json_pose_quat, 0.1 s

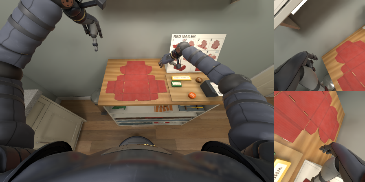R 704 -259 974, 34 -42 -84, 27 90 -34, 96, tips 15 -12 123, 21 106 124, 4 106 125, -13 107 122, -28 104 102. L 580 192 1242, 0 0 -100, -100 0 0, 72, tips 15 12 123, 15 -105 124, 6 -44 75, -10 -41 66, -21 -39 60. Base. Head 0 57. Camera 120 0 1495, 54 0 -84, 0 -100 0
{"right": {"position": [0.704, -0.259, 0.974], "rotation": [0.198, 0.102, 0.954, -0.201], "gripper": 0.096, "thumb": [0.015, -0.012, 0.123], "index": [0.021, 0.106, 0.124], "middle": [0.004, 0.106, 0.125], "ring": [-0.013, 0.107, 0.122], "little": [-0.028, 0.104, 0.102]}, "left": {"position": [0.580, 0.192, 1.242], "rotation": [0.000, 0.707, -0.707, 0.000], "gripper": 0.072, "thumb": [0.015, 0.012, 0.123], "index": [0.015, -0.105, 0.124], "middle": [0.006, -0.044, 0.075], "ring": [-0.010, -0.041, 0.066], "little": [-0.021, -0.039, 0.060]}, "base": [0.000, 0.000, 0.000], "head": [-0.002, 0.998]}

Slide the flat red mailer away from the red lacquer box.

{"right": {"position": [0.686, -0.248, 0.968], "rotation": [0.121, 0.069, 0.969, -0.201]}, "left": {"position": [0.580, 0.192, 1.243], "index": [0.015, -0.106, 0.124], "middle": [0.006, -0.044, 0.074]}}
